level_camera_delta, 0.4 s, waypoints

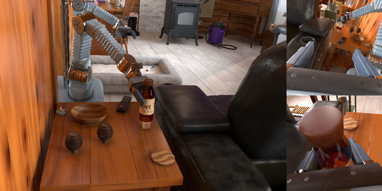R 65 507 1093, 51 50 -70, -80 0 -60, 67. L -78 394 1844, 28 16 -95, -96 -4 -29, 94. Camera 645, 3 40 91, 100 -7 0

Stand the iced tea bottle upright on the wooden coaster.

R505475482500501500483 L500500500500500500500
